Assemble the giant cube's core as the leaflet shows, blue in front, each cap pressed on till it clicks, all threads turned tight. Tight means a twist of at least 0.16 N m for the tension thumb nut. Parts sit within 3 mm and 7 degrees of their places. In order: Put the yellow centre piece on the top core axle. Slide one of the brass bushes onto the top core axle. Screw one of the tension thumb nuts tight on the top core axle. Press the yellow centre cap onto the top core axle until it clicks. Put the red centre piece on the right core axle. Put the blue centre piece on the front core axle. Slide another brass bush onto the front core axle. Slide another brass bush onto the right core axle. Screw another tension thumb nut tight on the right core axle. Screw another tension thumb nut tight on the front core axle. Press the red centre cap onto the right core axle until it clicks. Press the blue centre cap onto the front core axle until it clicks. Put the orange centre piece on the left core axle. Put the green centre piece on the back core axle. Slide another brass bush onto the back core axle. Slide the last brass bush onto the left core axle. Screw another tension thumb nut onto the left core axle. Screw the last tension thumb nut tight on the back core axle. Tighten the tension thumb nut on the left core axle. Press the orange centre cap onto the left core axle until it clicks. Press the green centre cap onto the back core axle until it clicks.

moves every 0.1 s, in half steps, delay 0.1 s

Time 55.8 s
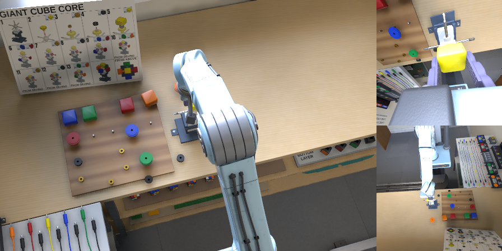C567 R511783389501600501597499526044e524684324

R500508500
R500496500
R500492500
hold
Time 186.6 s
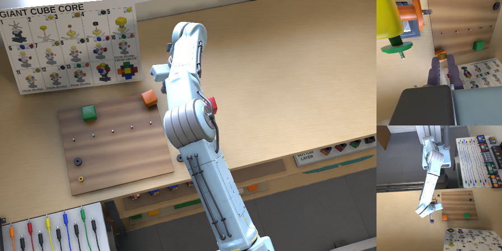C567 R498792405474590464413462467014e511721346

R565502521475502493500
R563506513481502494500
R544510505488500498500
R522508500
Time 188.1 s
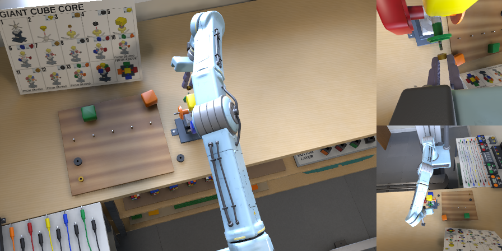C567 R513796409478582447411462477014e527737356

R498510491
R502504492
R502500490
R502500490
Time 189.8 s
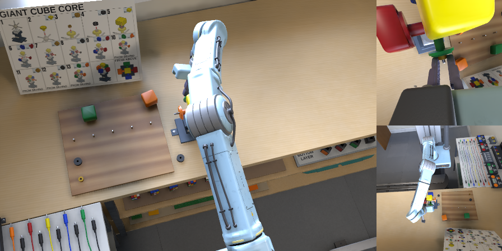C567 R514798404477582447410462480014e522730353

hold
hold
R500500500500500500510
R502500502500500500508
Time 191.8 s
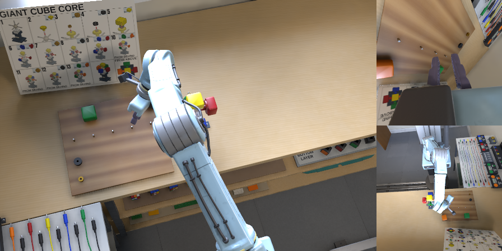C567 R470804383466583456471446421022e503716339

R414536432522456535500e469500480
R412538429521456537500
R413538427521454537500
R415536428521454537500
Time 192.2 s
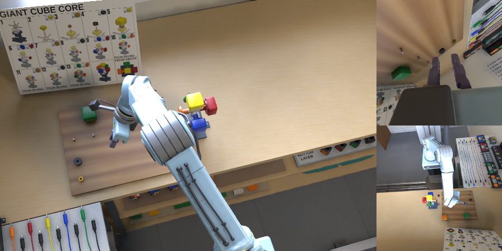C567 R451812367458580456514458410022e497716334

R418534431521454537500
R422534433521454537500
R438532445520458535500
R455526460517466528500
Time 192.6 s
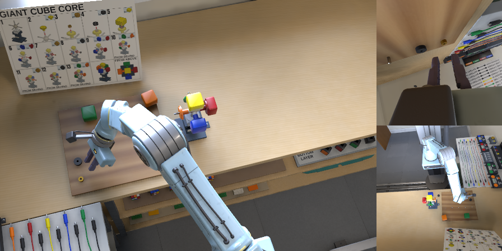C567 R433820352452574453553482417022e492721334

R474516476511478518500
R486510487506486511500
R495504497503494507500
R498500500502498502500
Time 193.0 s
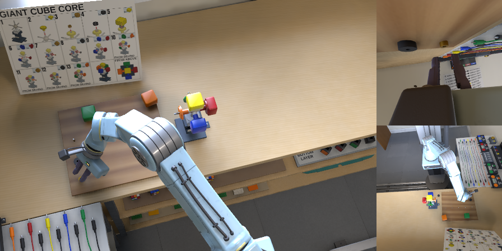C567 R426824345450571450570499428022e491725335

hold
R500500500
hold
hold
R503510496
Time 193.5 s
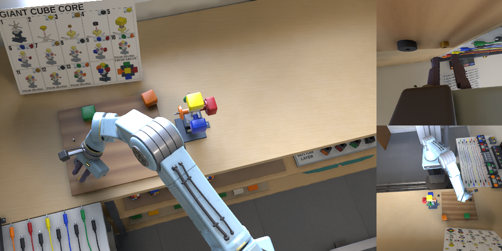C567 R426824345450571450570500429022e491726335

R503522495
R503524495
R501520496500500500478
R502512498
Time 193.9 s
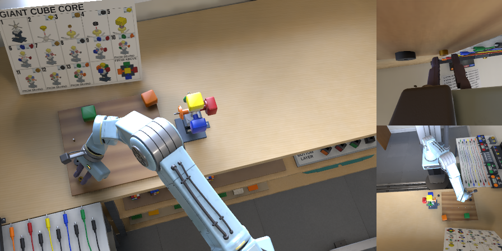C567 R427828344450571450570500429022e491728336

R502504498
hold
hold
hold
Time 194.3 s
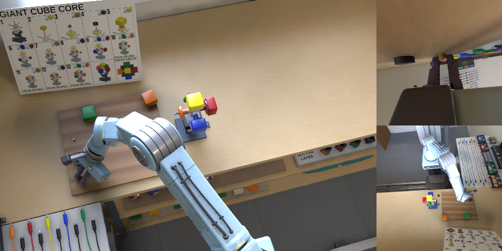C567 R427829344450571450570500429014e491729336

R500500500
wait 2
R500490500
R502480502500500498500
R515470509501498484500
R531464520502496468500
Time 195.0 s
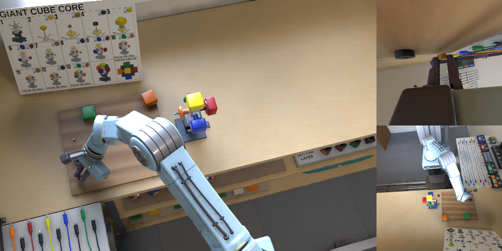C567 R427826344451572451570499429014e491727336

R556454538505494454500
R581450555507492442500
R597448564509492436500
R603452568507492436500
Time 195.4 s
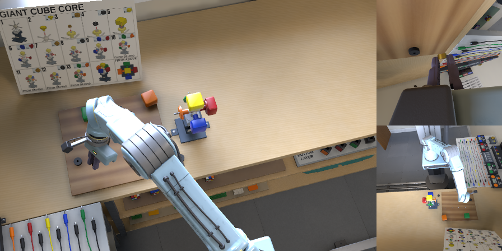C567 R441816354482586453570477432014e487720328

R605454568507492436500
R607454568507492434500
R607454568509492435500
R609456569507492434500
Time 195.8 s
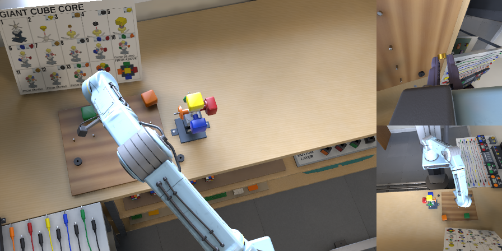C567 R464806368526587458557451434014e485721327

R611458569507490434500
R607460568507490434500
R595466558508492438500
R577476544507494446500
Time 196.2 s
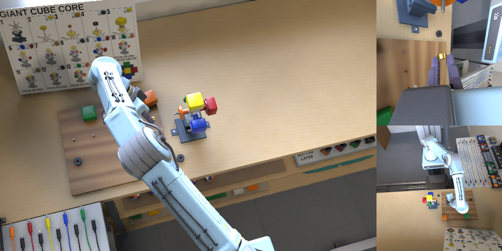C567 R486798383565568466533434433014e484731331

R554486527504494462500
R532494513503496476500
R513498505502498488500
hold
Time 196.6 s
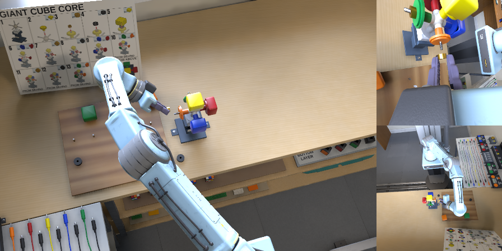C567 R496795388581551470519430432014e484739333

hold
hold
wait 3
R504510491
R509518485
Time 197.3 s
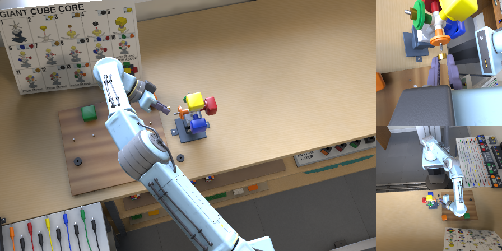C567 R496795388581550470519430432014e484740333

R511516486
R512512492
R511506496
R510502500
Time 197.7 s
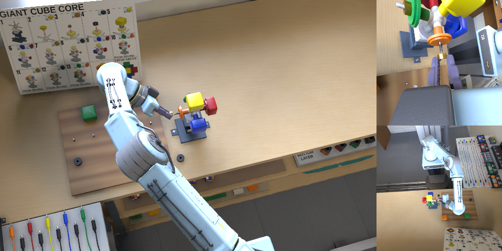C567 R499798385581550470519429432014e483738332

R510500502
R511500504
hold
hold
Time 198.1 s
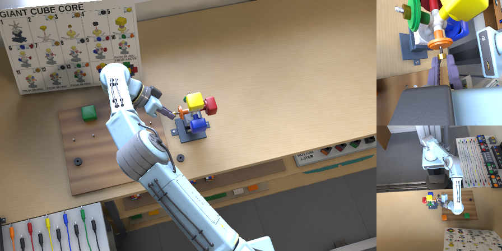C567 R501799386581550470519429432014e483737332

hold
R505504503502508492500
R511506508503514486500
R513508507
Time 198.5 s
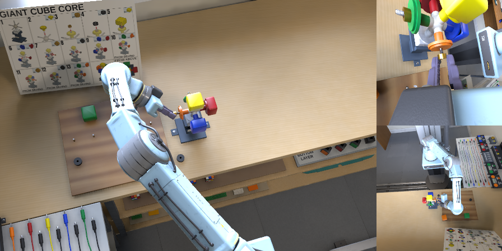C567 R501799386581549469516430431014e484739333

R515506507
R513504507
R507504504499496504500
R504502501498492508500
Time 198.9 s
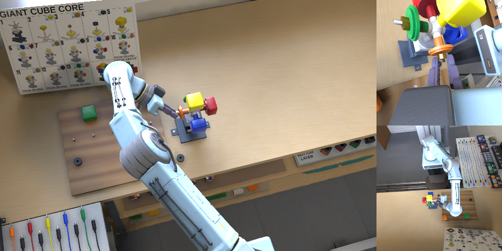C567 R504799387582545465509429430014e484742334

R504500501498488512500
R502500498
hold
R502500500
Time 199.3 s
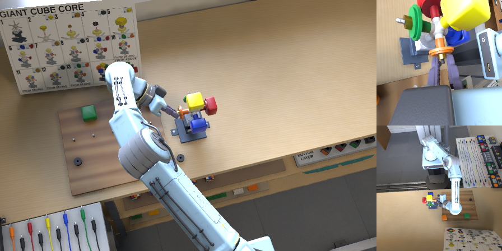C567 R504799387581550470518429431014e484737333

hold
R502500500500498500510
R502500500500498500509
R498500500
R491500502
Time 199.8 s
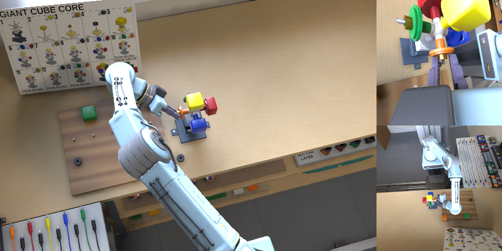C567 R504799387581550470518429432023e484737332

R485500503
R479496504
R473494501498500502500
R476500495489492506500
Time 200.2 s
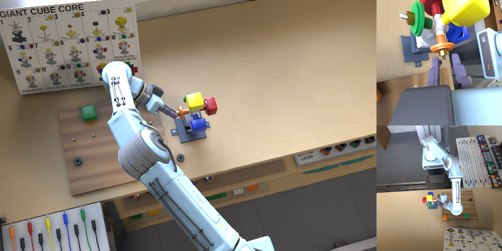C567 R501798387581550470518429432023e484738333

R484508489477482512510
R486518479466474518500
R487526471457468522500
R489532465452462525500
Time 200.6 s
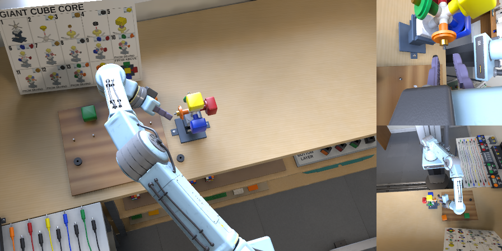C567 R497800385581552472531422446029e483737331

R491534462452462525500
R494538458450462525500
R498538459450462525500
R500536459450462525500
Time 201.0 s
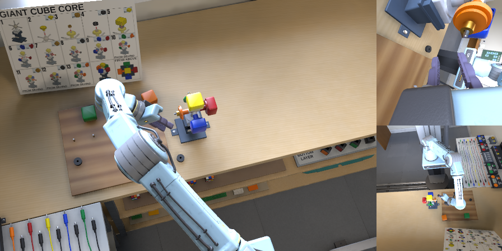C567 R495808376578557475556418489033e483731329

R502536460452462525500
R504536460452464525500
R506536460450464525500
R511536464450462525500
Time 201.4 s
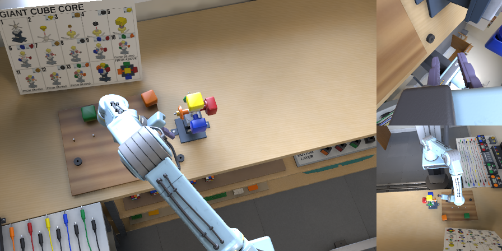C567 R495815367574562475567434536033e485726330

R519532465450462525500
R530528471452462525500
R535524478454464525500
R536518485457468522500
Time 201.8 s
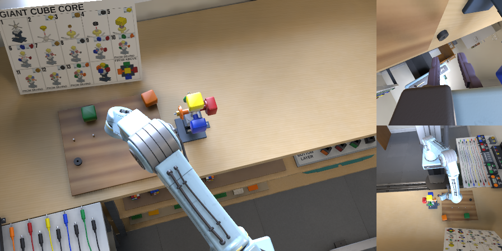C567 R500823360570565472559467573033e491724334

R535512491464472517500
R523506496475480513500
R515502499486490507500
R506500501493496503500
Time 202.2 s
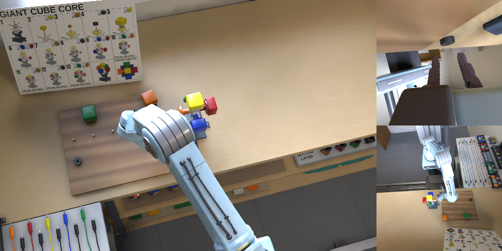C567 R506825358568567469545497589033e498722339

hold
hold
hold
R502514502
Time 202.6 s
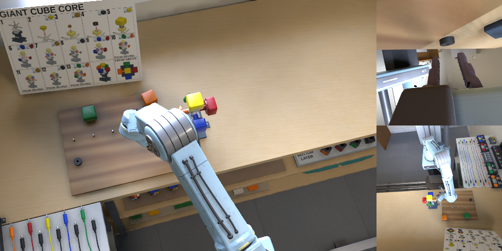C567 R507825358567567468543500590033e499722339

R505526505
R505530505
R503524505500500500478
hold
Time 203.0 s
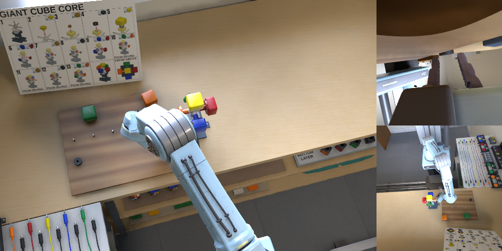C567 R508830359567567468543500590033e499726341

R502504502
hold
hold
hold
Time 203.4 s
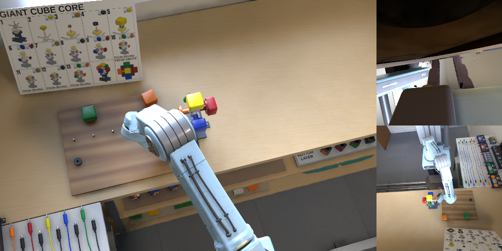C567 R508831359567567468543500590025e499728341

R500486500
R496472499502502500500
R486474497513510498500
R473484494524520495500
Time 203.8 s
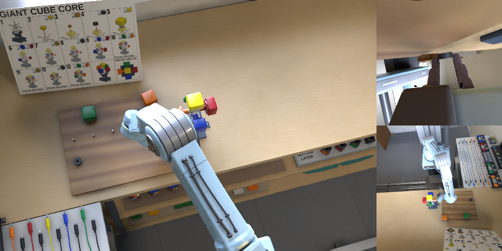C567 R508828359567567468544498590025e499725340

R458486494535532491500
R451482498543540490500
R454476507549544489500
R462470515551544490500
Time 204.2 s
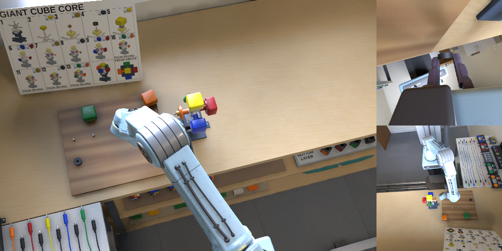C567 R499824359564572471564472572025e494722336

R473466525551546488500
R484462531549546487500
R491462535549546489500
R494460538551544490500
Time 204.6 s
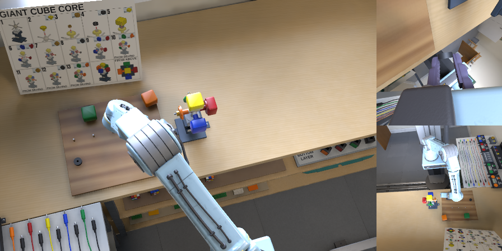C567 R493816364561576478578446530025e490717330

R498460540551546488500
R498460540549546487500
R500460541551546488500
R502458541551544488500
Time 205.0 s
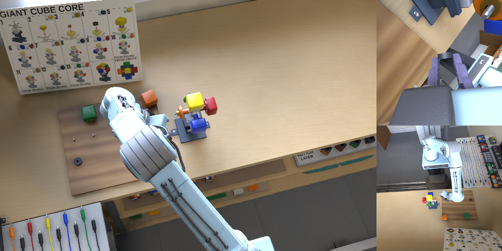C567 R493807374562578487573437473025e486714324

R504458542549544487500
R504460542549544487500
R506462540551546488500
R509466536549544489500
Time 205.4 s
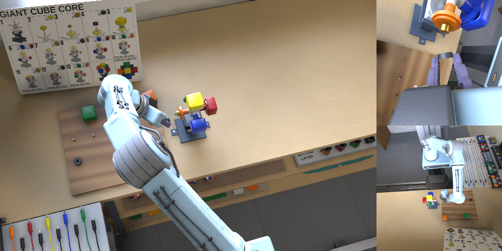C567 R493799382565576494555448435025e484714322

R512472531545540491500
R511480525538532491500
R509488516526522493500
R507496507515514495500
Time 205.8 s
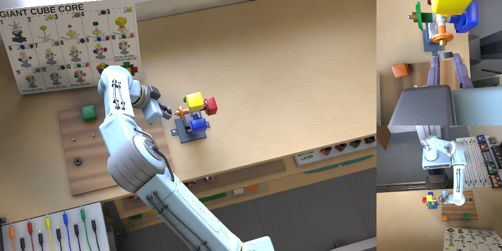C567 R496793388569573498530470409025e481717320

R504498503509508498500
hold
hold
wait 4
R503514496
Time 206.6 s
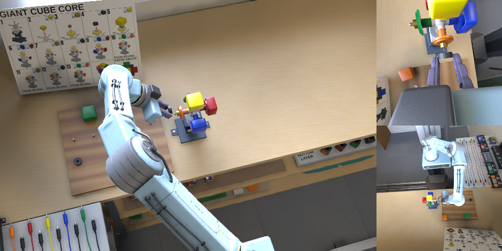C567 R496793389570572499525474407025e480718320

R503528495
R505530495
R507524495
R511512498
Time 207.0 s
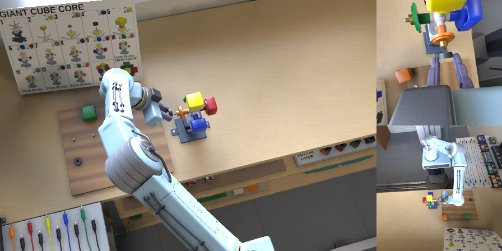C567 R497797388570572499525474407025e479720320

R510504502
R512500502
R514500503
hold
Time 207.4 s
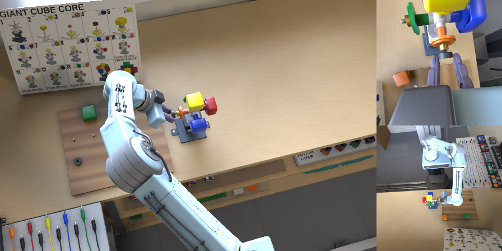C567 R499799388570572498525474407025e480720321

hold
R504498503516500503500
R504496503531500508500
R504496503539500510500
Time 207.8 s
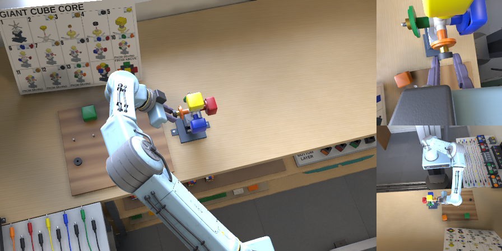C567 R500799388569573502525478406025e480719320

R504496503535500509510
R509496506522500504504
R511496504
R508488500491500496500
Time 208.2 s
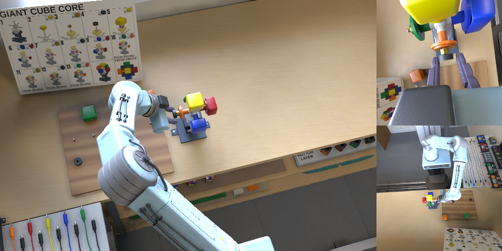C567 R501798389564575519526503403029e477714313

R503480495479500494500
R500476500473502493500
R498482508473502493500
R498502510473500493500
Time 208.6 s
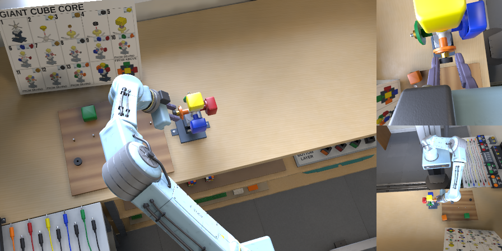C567 R502795389567574510525490404029e479714316

R498524508476500495500
R500540500486500497500
R502544492
R502540488
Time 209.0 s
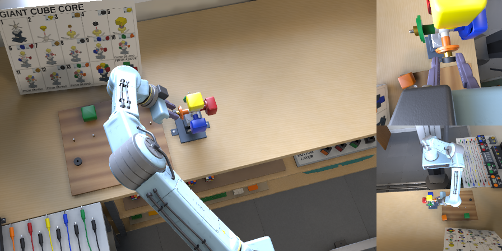C567 R502798390569572498524474407030e481720322

R503528486
R504504489
R501482494
R499462504
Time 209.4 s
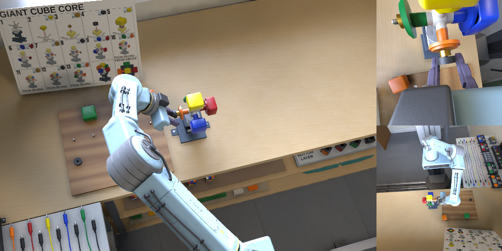C567 R502804388570572498525474407029e480722322

R496454507
R496454509
R496472509
R496496509
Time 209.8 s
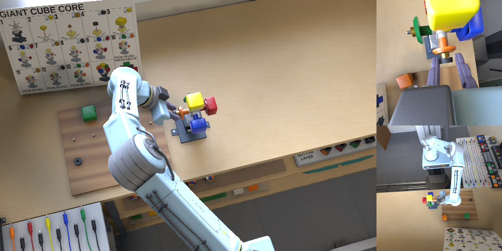C567 R502796389569572499525474407029e481718321

R501520506
R502538498
R504546493
R502542488
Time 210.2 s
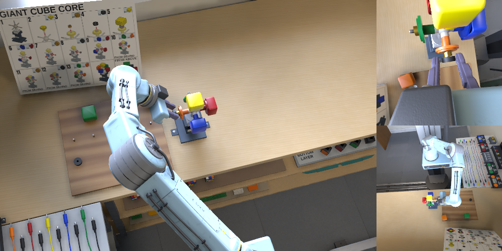C567 R502798390570572498525474407030e481720322

R503526486
R502504488
R501482494
R500464502
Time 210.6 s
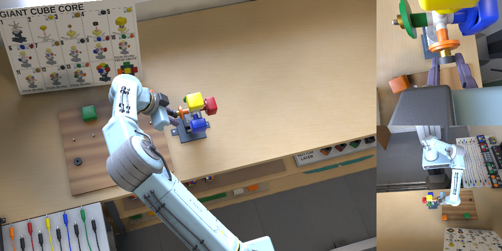C567 R502803388570572498525474407029e480722322

R498454508
R498454510
R498470510
R496494509
